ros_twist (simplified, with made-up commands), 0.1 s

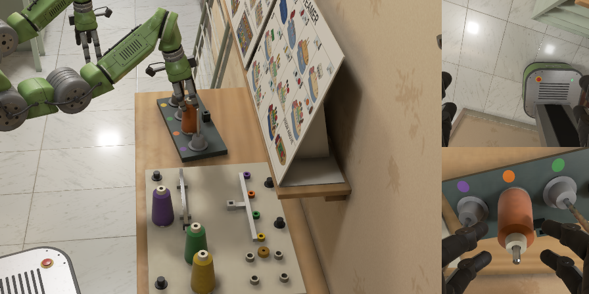R 630 -98 138, 24 -5 -97, 26 97 1, 54, tips 18 -35 146, 18 35 146, -18 35 147, -18 -35 147. L 427 310 127, 0 0 -100, 0 -100 0, 126, tips 18 74 147, 18 -74 147, -18 -74 147, -18 74 147. Base. Camera 123 -1537 1144, 31 73 -61, 92 -38 1

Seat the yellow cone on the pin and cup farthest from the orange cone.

right_twist: {linear: {x: -0.026, y: -0.073, z: 0.100}, angular: {x: 0.00, y: -0.02, z: 0.14}}
right_gripper: {position: 0.054}
right_thumb: {thumb_x: 0.000, thumb_y: 0.000, thumb_z: 0.000}
right_index: {index_x: 0.000, index_y: 0.000, index_z: 0.000}
right_middle: {middle_x: 0.000, middle_y: 0.000, middle_z: 0.000}
right_ring: {ring_x: 0.000, ring_y: 0.000, ring_z: 0.000}
left_twist: {linear: {x: 0.000, y: 0.000, z: 0.000}, angular: {x: 0.00, y: 0.00, z: 0.00}}
left_gripper: {position: 0.126}
left_thumb: {thumb_x: 0.000, thumb_y: 0.000, thumb_z: 0.000}
left_index: {index_x: 0.000, index_y: 0.000, index_z: 0.000}
left_middle: {middle_x: 0.000, middle_y: 0.000, middle_z: 0.000}
left_ring: {ring_x: 0.000, ring_y: 0.000, ring_z: 0.000}
cmd_vel: {linear: {x: 0.000, y: 0.000}, angular: {z: 0.00}}
